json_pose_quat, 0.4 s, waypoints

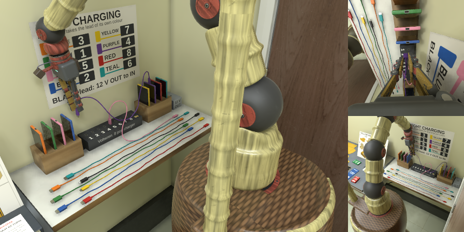R 653 103 191, 1 -15 -99, 100 0 1, 14. Base. Camera -239 533 695, 60 -62 -51, -72 -70 0
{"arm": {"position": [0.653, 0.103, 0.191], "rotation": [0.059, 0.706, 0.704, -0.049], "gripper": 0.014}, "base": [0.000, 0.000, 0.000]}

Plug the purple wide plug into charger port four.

{"arm": {"position": [0.672, 0.011, 0.181], "rotation": [0.102, 0.706, 0.697, -0.071], "gripper": 0.008}, "base": [0.001, 0.000, 0.000]}
